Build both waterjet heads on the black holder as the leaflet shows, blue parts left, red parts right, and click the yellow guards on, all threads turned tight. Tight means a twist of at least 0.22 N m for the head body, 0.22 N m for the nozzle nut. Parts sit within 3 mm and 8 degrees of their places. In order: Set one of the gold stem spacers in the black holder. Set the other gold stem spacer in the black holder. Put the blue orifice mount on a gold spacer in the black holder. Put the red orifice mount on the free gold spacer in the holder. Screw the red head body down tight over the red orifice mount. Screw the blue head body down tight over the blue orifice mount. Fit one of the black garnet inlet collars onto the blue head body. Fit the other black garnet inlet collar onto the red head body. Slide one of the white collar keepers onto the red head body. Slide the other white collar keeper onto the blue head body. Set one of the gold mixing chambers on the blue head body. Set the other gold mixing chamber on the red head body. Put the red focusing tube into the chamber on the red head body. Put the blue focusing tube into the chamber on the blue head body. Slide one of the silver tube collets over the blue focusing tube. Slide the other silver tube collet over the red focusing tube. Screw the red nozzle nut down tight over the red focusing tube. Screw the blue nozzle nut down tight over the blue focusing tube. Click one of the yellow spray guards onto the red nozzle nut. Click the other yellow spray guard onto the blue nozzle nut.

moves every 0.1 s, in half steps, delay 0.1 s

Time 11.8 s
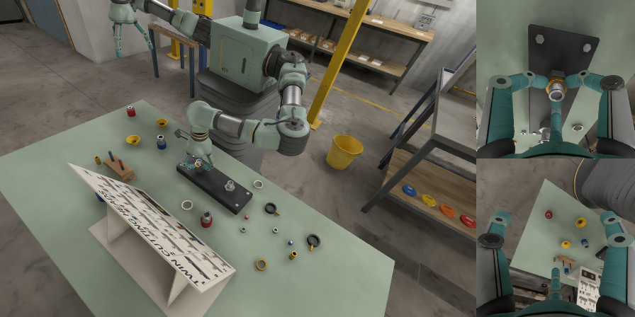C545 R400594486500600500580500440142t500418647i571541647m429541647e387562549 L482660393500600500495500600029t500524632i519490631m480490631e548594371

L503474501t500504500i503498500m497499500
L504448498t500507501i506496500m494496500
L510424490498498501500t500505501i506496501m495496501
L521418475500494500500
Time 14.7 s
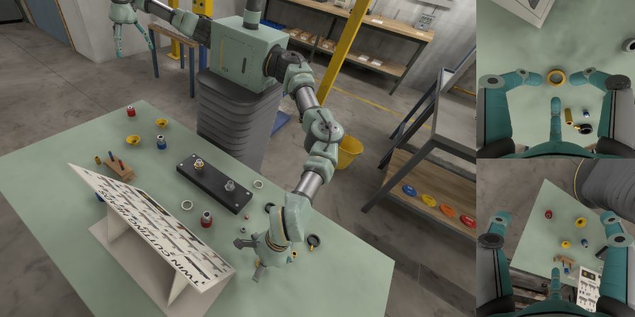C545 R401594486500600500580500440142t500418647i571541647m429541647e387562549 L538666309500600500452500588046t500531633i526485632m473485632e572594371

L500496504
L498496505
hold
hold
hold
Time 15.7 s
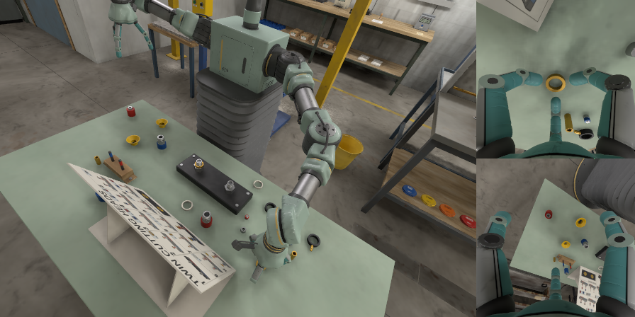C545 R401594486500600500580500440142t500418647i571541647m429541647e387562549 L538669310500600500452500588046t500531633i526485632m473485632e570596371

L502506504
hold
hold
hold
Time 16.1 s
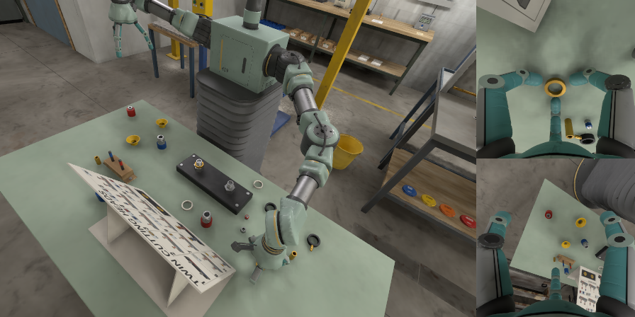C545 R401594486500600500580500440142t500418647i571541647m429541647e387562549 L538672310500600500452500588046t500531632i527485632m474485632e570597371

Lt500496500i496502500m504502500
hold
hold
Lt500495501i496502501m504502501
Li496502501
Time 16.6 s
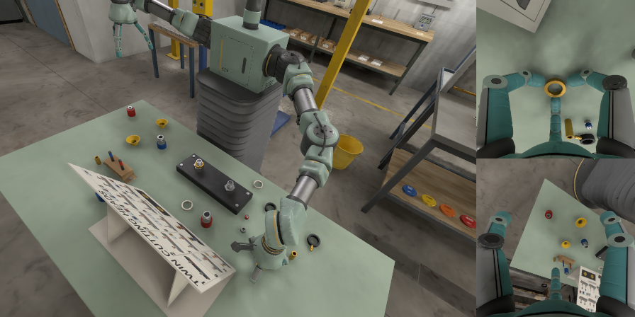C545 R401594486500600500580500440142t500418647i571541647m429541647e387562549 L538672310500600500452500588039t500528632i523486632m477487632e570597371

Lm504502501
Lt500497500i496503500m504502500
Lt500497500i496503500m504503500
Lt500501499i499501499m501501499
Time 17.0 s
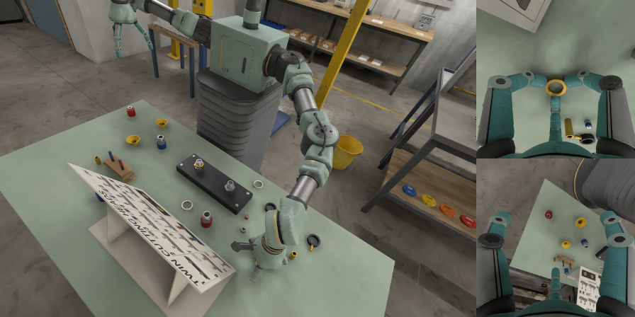C545 R401594486500600500580500440142t500418647i571541647m429541647e387562549 L537672310500600500452500588030t500523633i520489633m480489633e570597371

Lt500498498i495503497m505503497
Lt500495496i491505494m509505494
L504496503t500492496i489506494m511506494
L504480503m510505495
L504460503t500493497m509505495
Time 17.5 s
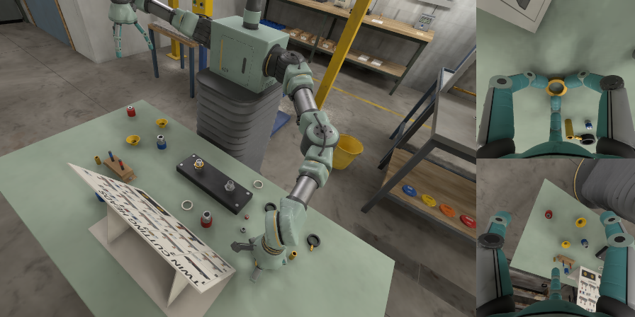C545 R401594486500600500580500440142t500418647i571541647m429541647e387562549 L538672310500600500452500588028t500523631i519490632m482490631e570597371

L501444502
L499444503
L500460504
hold
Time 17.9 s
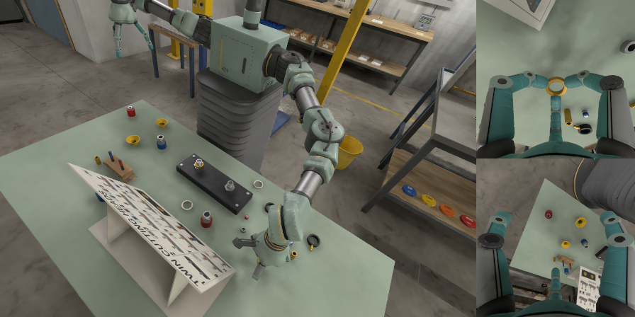C545 R401594486500600500580500440142t500418647i571541647m429541647e387562549 L538665310500600500452500588028t500523632i519490632m482490631e572593371

hold
hold
L489488529
L475480559
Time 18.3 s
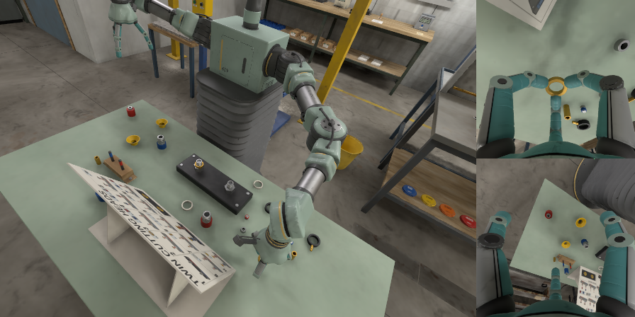C545 R401594486500600500580500440142t500418647i571541647m429541647e387562549 L538663310500600500452500588028t500523632i519490632m482490631e573592371

L464472588
L459468604
L456466611
L455466614503500501500
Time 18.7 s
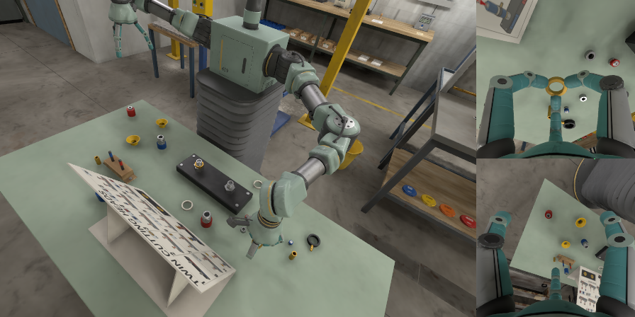C545 R401594486500600500580500440142t500418647i571541647m429541647e387562549 L532659323500600499452501588028t500523632i518490632m482490631e582589372

L455468613
L452466613e505498502
L454466612
L454466612
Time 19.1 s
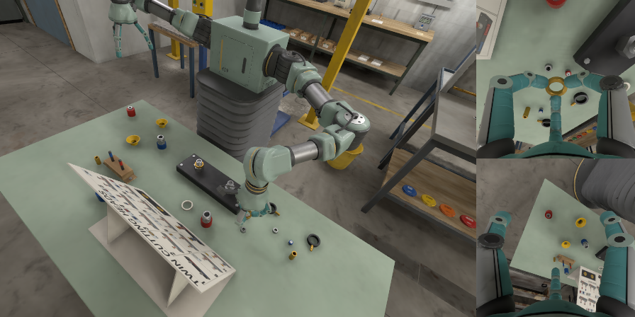C545 R401594486500600500580500440142t500418647i571541647m429541647e387562549 L525654340500600500452500588028t500523632i518490632m482490631e587587374

L455466613
L456472608
L466500587
L477524558
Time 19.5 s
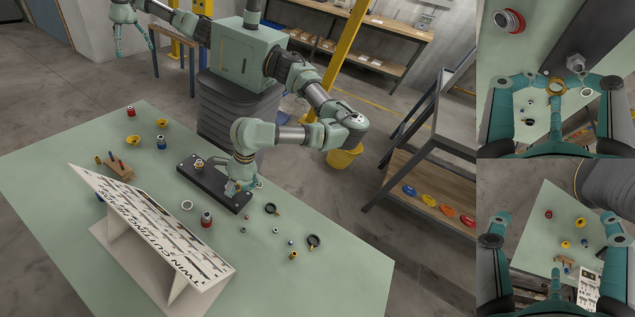C545 R401594486500600500580500440142t500418647i571541647m429541647e387563549 L515648363500600499452500588028t500523632i518490632m482490631e585586373

L489528531
L497514511
hold
hold
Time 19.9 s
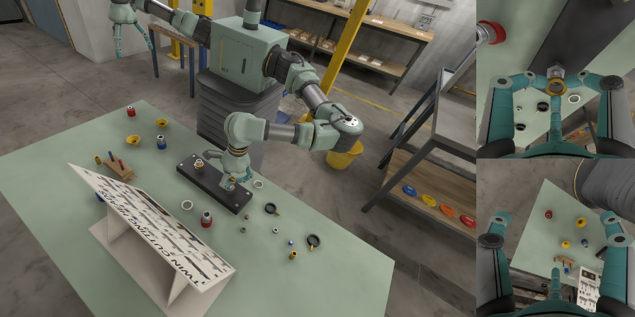C545 R400594486500600500580500440142t500418647i571541647m429541647e387563549 L512652370500600500452500588028t500523632i518490632m482490631e583588373

hold
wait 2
L503498501
L504500500
hold
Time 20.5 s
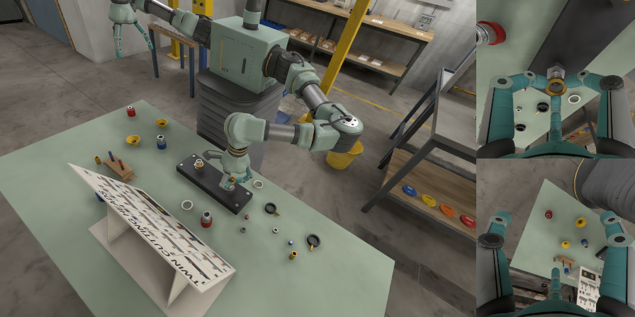C545 R401594486500600500580500440142t500418647i571541647m429541647e387563549 L512652370500600500452500588028t500523632i518490632m482490631e583588373

L503498501
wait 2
L498502501i491506494
L498508501
L498510501
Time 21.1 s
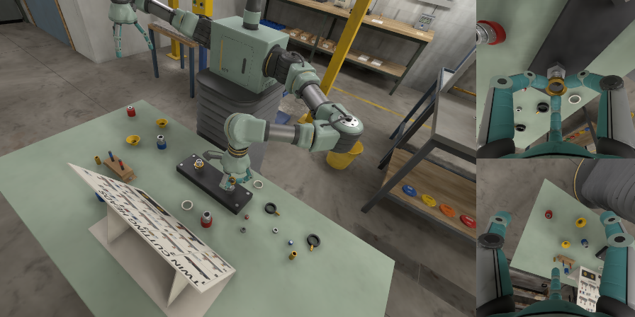C545 R401594486500600500580500440142t500418647i571541647m429541647e387563549 L512652370500600500452500588028t500523632i519490632m482490631e583589373

L500508500
L501508502
L501508502
L501506502
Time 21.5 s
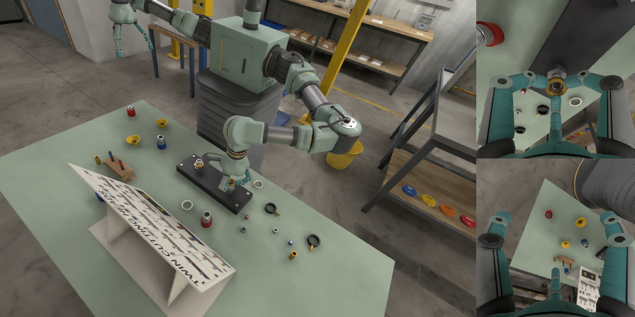C545 R401594486500600500580500440142t500418647i571541647m429541647e387563549 L512654370500600500452500588028t500523632i519490632m482490631e582590373

hold
hold
hold
L501510502
L501520502
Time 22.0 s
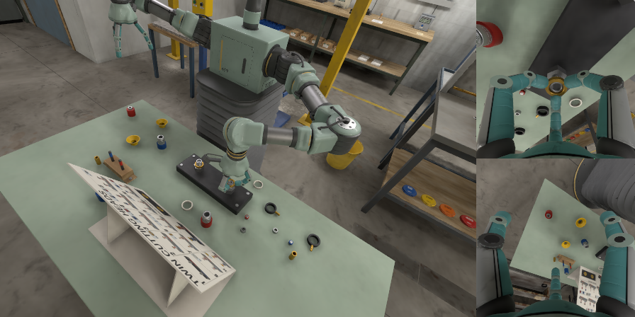C545 R401594486500600500580500440142t500418647i571541647m429541647e387563549 L512655370500600500452500588028t500523632i519490632m482490631e582590373

L501526502
L503520501
L503512501
hold
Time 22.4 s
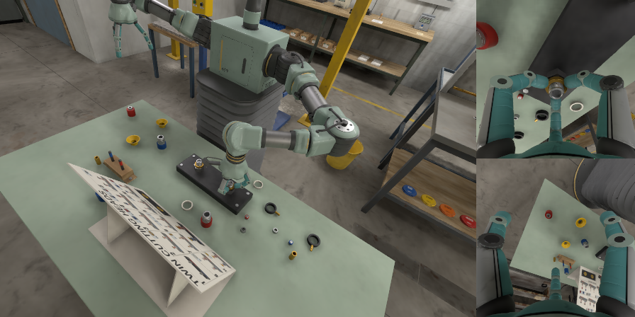C545 R401594486500600500580500440142t500418647i571541647m429541647e387563549 L512659370500600500452500588028t500523632i519490632m482490631e582592373

hold
Lt500495498i493505496m506504497
Lt500498499i497502499m502502499
Lt500501500i501500500m499500500
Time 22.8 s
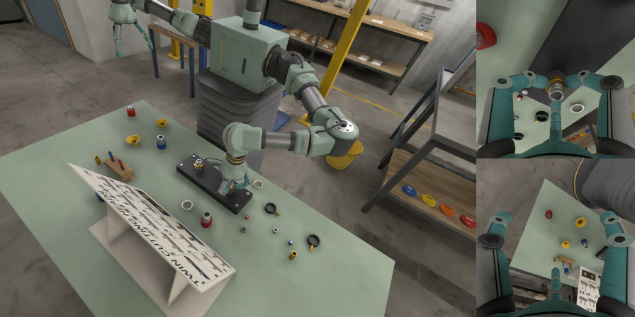C545 R401594486500600500580500440142t500418647i571541647m429541647e387563549 L512660370500600500452500588028t500523632i519490632m482490632e582593373

L501494502t500502500i502499500m498499500
L501474502t500503500i503498500m498498500
L504446500500498500500t500504500i503498500m497498500
L515424490500488500500t500506500i506496500m494496500
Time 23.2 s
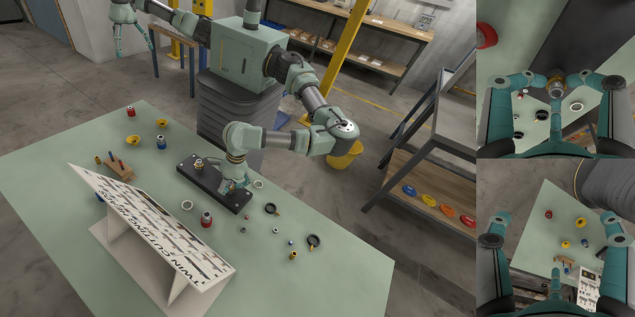C545 R401594486500600500580500440142t500418647i571541647m429541647e387563549 L512658370500600500452500588033t500526632i521489632m479489632e582592373

L533422477500474500500t500504500
L561450453500456500500
L586486432500444500500
L600514420500436500500
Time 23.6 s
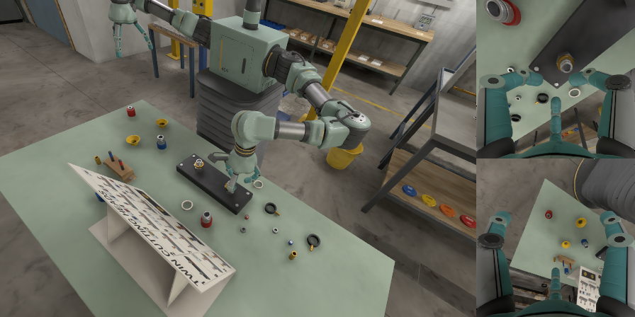C545 R400594486500600500580500440142t500418647i571541647m429541647e387563549 L517647366500600500440500580044t500531632i526485632m474486632e587586374

L605522417500436500500
L603522417500436500500
L603522417500436500500
L602522419499434498500
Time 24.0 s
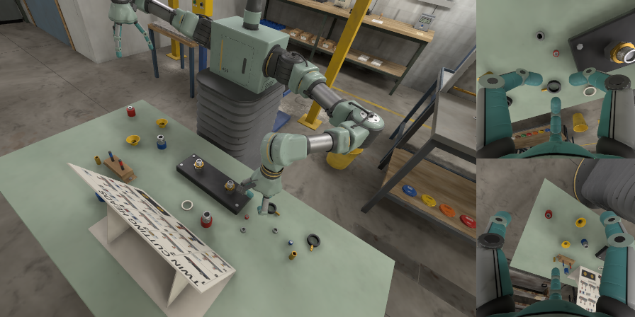C545 R401594486500600500580500440142t500418647i571541647m429541647e387563549 L535650351500600500414499550045t500531632i527485632m474485632e600588379

L604522418499436498500
L602524419497436499500
L597530422498438501500
L573546442498450501500
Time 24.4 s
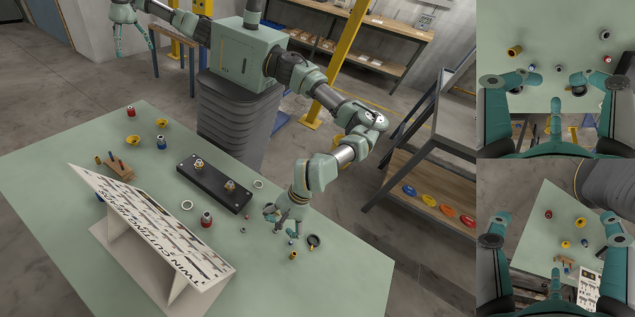C545 R401594486500600500580500440142t500418647i571541647m429541647e387563549 L556655334500600500400500506045t500531632i527485632m474485632e606589382

L546558463499464498500
L521544484499480498500
L507520496
hold
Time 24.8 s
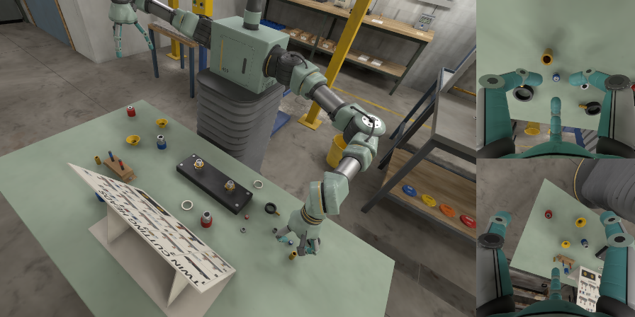C545 R401594485500600500580500440142t500418647i571541647m429541647e387563549 L564664327500600501401500485045t500531632i527485632m474485632e606593383

hold
hold
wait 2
L497496504
hold
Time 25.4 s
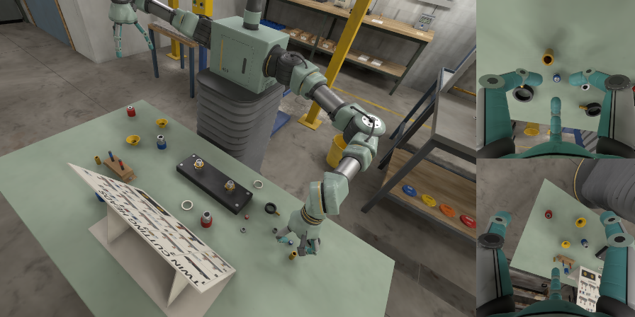C545 R401594486500600500580500440142t500418647i571541647m429541647e387563549 L564664327500600500401500485045t500531632i527485632m474485632e606593383

hold
hold
hold
L500512500t500497500i496502500m504502500
L498528501
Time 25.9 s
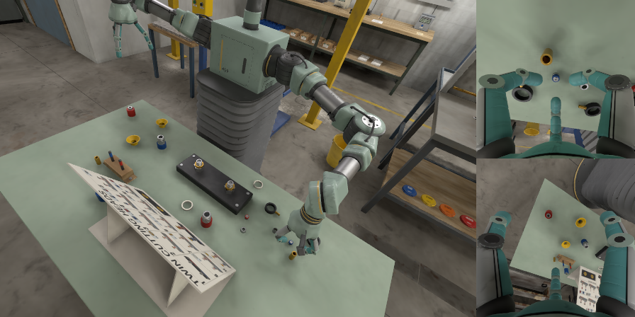C545 R401594486500600500580500440142t500418647i571541647m429541647e387563549 L564664327500600500401500485045t500531632i527485632m474485632e606593383

L498536501m504502501
L498530501t500495501i496502501m504502501
L501516502i496502500
Lt500496500
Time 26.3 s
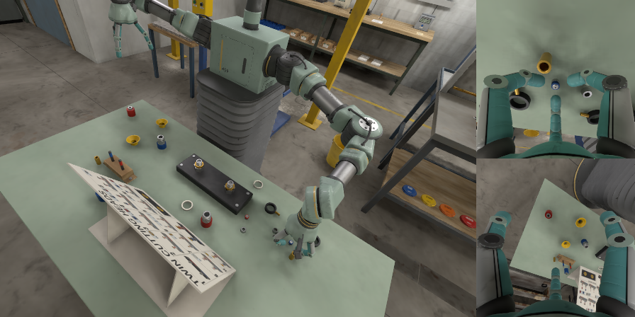C545 R401594485500600500580500440142t500418647i571541647m429541647e387563549 L563670327500600500401500485037t500527632i523487632m478487633e605595382

Lt500498499i496502498m505503498
Lt500491494i486508491m515508490
Lt500498499i496502499m504502498
Lt500499501i500500502m501500502
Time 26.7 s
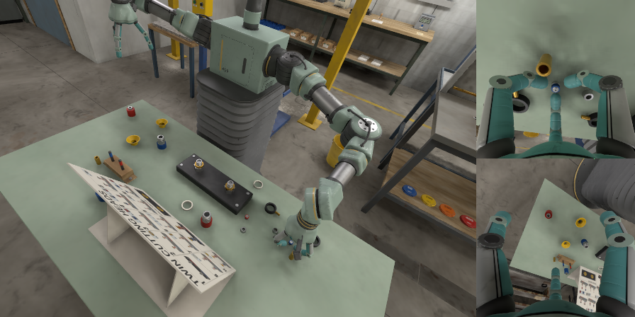C545 R401594486500600500580500440142t500418647i571541647m429541647e387563549 L563671327500600500401500485023t500522631i516490630m484491631e605595382

Lt500500503i501500505m499500505
Lt500497502i499501503
Lt500496501i497502501m503502501
Lt500495500i496502500m504502500
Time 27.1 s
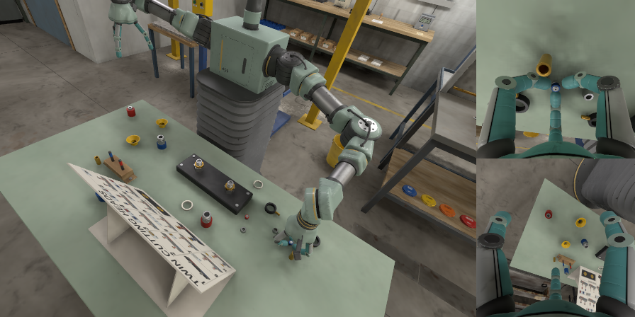C545 R401594486500600500580500440142t500418647i571541647m429541647e387563549 L563671327500600500401500485018t500519632i514492633m487492632e605595382

Lt500495500i495502500m504502500
Lt500495500i495502500m505502500
Lt500499499i498501498m502501498
Lt500498497i496503495m505503495
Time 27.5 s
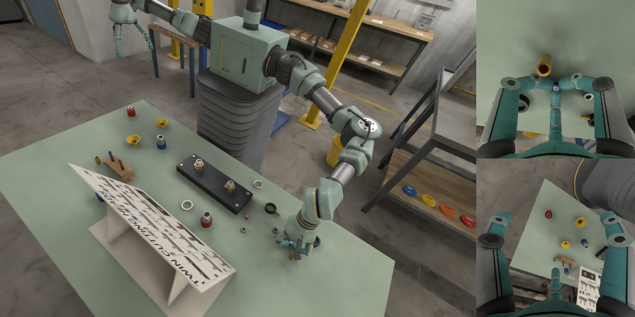C545 R401594486500600500580500440142t500418647i571541647m429541647e387563549 L563671327500600500401500485011t500514633i511493634m489494634e605595382

Lt500496496i493505493m507505493
Li493504495m507504495
Lm506503496
L499494503i494503496
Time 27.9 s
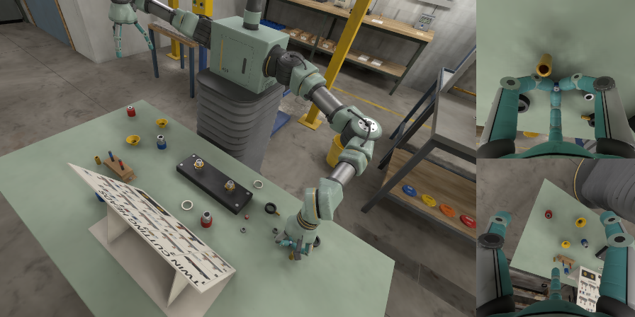C545 R401594486500600500580500440142t500418647i571541647m429541647e387563549 L563671327500600500401500485010t500515632i511494632m490495632e605595382

L499478503
L501458502
L501444502
L501444502
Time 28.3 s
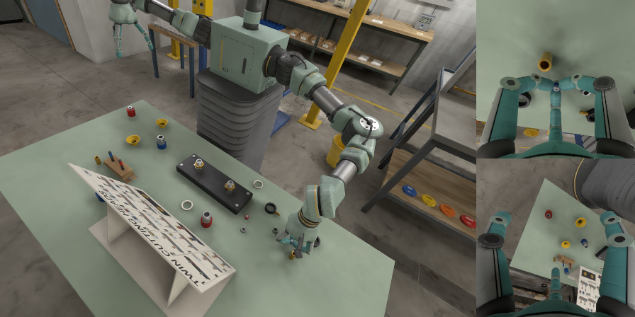C545 R401594485500600500580500440142t500418647i571541647m429541647e387563549 L563667327500600500401500485010t500515632i510494632m490494632e605594382

L501462502
hold
L499494503
hold
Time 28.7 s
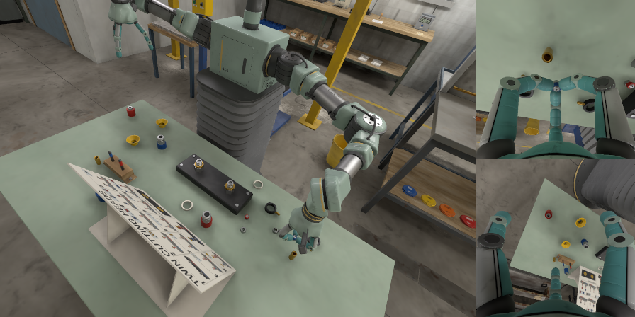C545 R401594486500600500580500440142t500418647i571541647m429541647e387563549 L563661327500600500401500485010t500515632i510494632m490494632e606592383

hold
L478490521
L453482544
L428472564
L416468576
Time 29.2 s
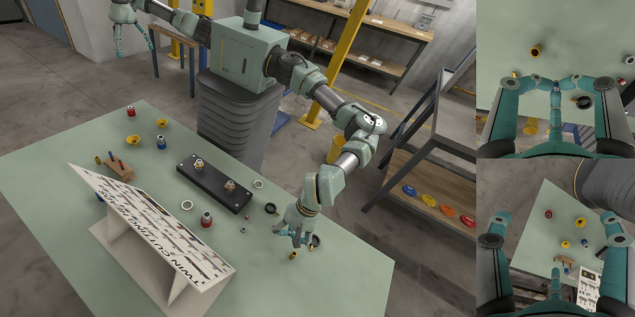C545 R401594485500600500580500440142t500418647i571541647m429541647e387563549 L558659331500600500401500485010t500515632i510494632m490494632e606591383

L407466580
L406466583
L408466582
L408468582
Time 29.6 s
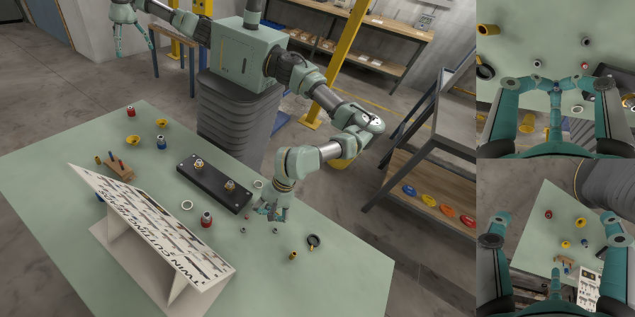C545 R401594486500600500580500440142t500418647i571541647m429541647e387563549 L542654345500600499401500485010t500515632i510494632m490494632e604591381

L408468582
L408468582
L408468582
L411474578
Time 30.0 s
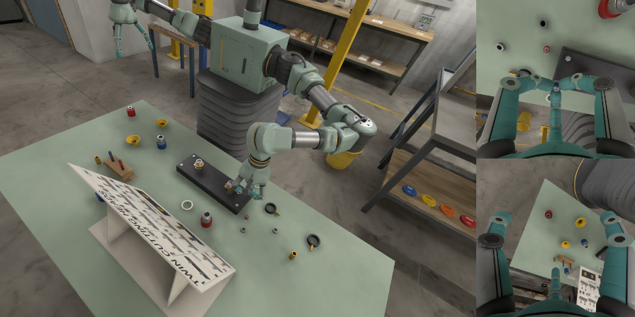C545 R401594486500600500580500440142t500418647i571541647m429541647e387563549 L525648360500600499401500485009t500515632i510494632m490494632e595590377

L429498562
L453524544
L478528523
hold
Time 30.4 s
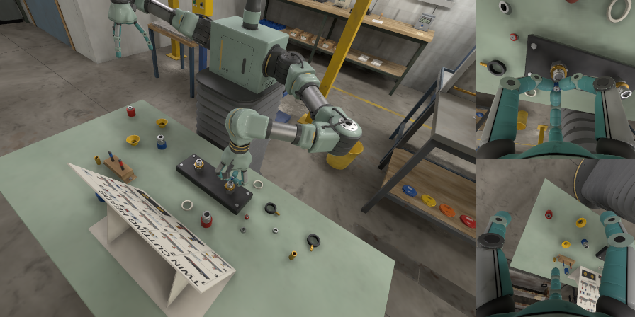C545 R400594486500600500580500440142t500418647i571541647m429541647e387563549 L513648370500600499401500485009t500515632i510494632m490494632e584592373

L501502502501500502500
hold
hold
hold
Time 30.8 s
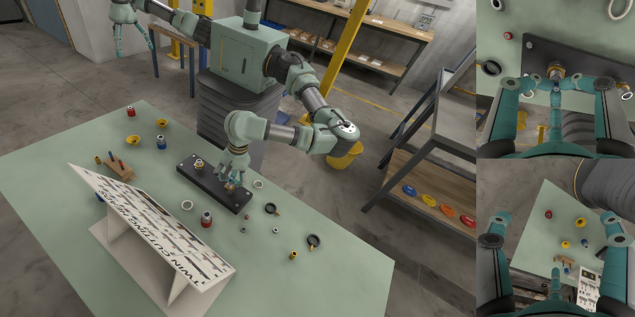C545 R401594486500600500580500440142t500418647i571541647m429541647e387563549 L512650371500600500401500485009t500515632i510494632m490494632e583593373

hold
L503498501
Li495504497m505504497
hold
L503498501
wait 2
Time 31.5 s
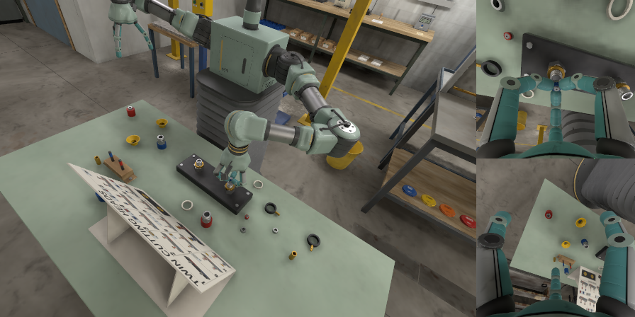C545 R401594486500600500580500440142t500418647i571541647m429541647e387563549 L512650371500600500401500485010t500515632i511494632m490495632e583593373

L502504499
L502508499
L502510499
L501508502
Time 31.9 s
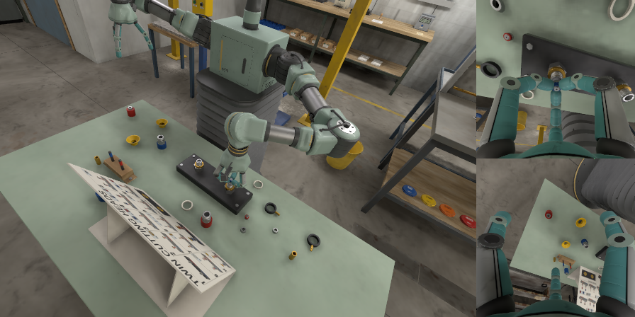C545 R401594486500600500580500440142t500418647i571541647m429541647e387563549 L512652371500600500401500485010t500515632i511494632m490495632e583594373

L501508502
L501508502
L501506502
hold
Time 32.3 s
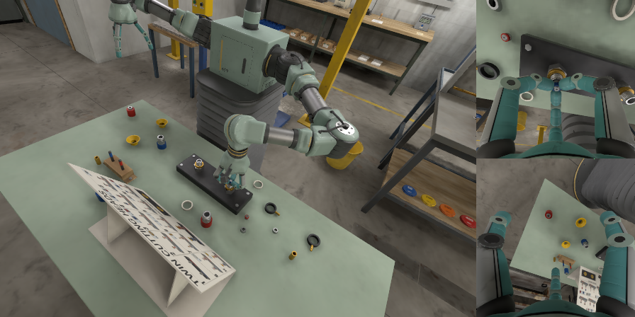C545 R401594486500600500580500440142t500418647i571541647m429541647e387563549 L512654371500600500401500485010t500515632i511494632m490495632e583595373

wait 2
Li496503497m505502497
Lt500499499i499501499m502501499
Lt500501500i501500500m499500500
L503494501t500502500i502499500m498499500
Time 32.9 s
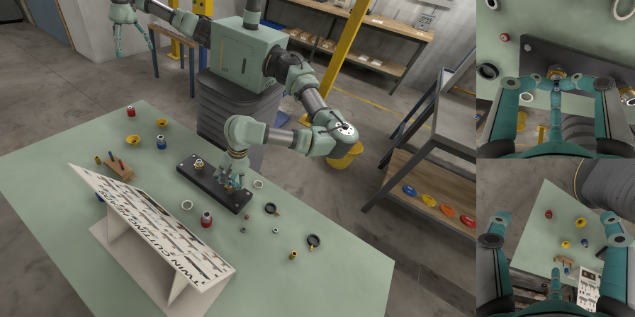C545 R401594486500600500580500440142t500418647i571541647m429541647e387563549 L512654371500600500401500485010t500515632i511494632m490494632e583595373

L503474501t500503500i503498500m497498500
L507454496t500504500i504498500m496498500
L521454475t500506500i507496500m492496500
L537474450t500504500m493496500
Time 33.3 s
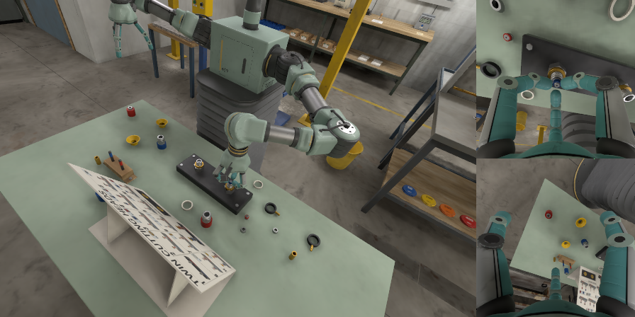C545 R401594486500600500580500440142t500418647i571541647m429541647e387563549 L512650370500600500401500485017t500518632i514493632m487493632e583593373

L553506430i504497500
L559532420
L561554419
L556562424
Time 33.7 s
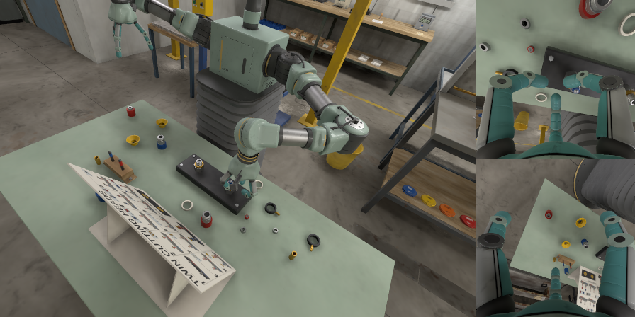C545 R401594486500600500580500440142t500418647i571541647m429541647e387563549 L520650359500600500401500485029t500522632i519489632m480489632e589591375

L541566446
L524562469
L510542490
hold
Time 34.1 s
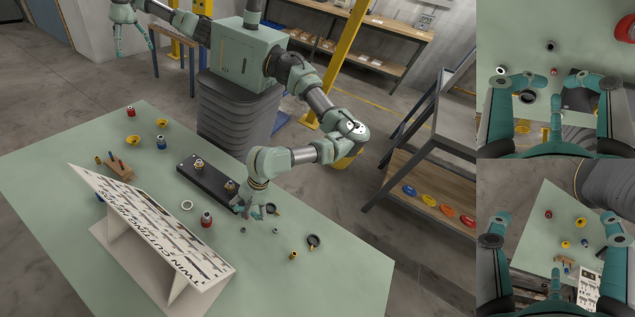C545 R401594486500600500580500440142t500418647i571541647m429541647e387563549 L528660349500600501401500485029t500522632i519489632m480489632e593595376

hold
L501496502
hold
L501500502
L500514500
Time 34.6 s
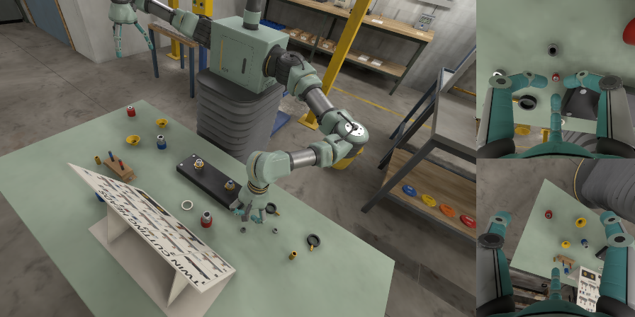C545 R401594486500600500580500440142t500418647i571541647m429541647e387563549 L528664348500600500401500485029t500522632i519489632m480489632e593597377

L499528498
L500534500
L500530500
L501516502
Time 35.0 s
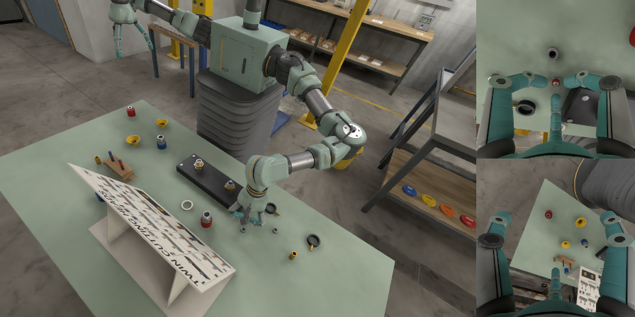C545 R401594486500600500580500440142t500418647i571541647m429541647e387563549 L528668347500600500401500485029t500522632i519489632m480489632e592599377

hold
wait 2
L501498502
Lt500495500i497502500m504502500
Li496502500
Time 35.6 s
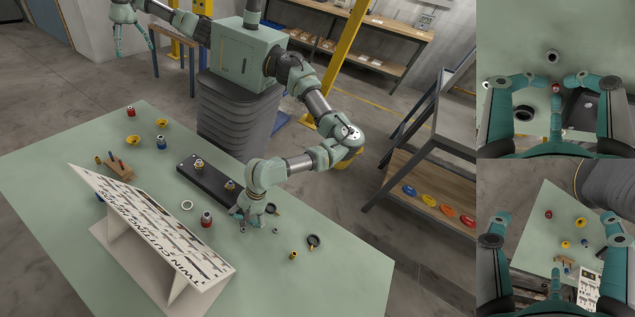C545 R401594486500600500580500440142t500418647i571541647m429541647e387563549 L528671347500600500401500485029t500522632i519489632m480489632e592600377

Lt500495500i496502500m504502500
Lt500496500i496502500m504502500
Li496502500m504502500
Lt500497500i496502500m504502500
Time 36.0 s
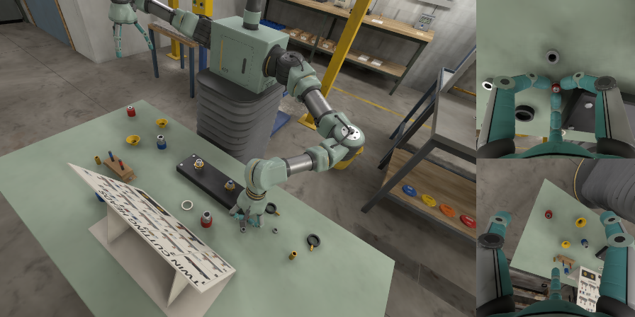C545 R401594486500600500580500440142t500418647i571541647m429541647e387563549 L528671347500600500401500485019t500517632i515491632m484491632e592600377

Lt500496500i496502500m504502500
Lt500496500i496502500m504502500
Lt500501500i496503500m500500499
Lt500500499i498501498m502502498
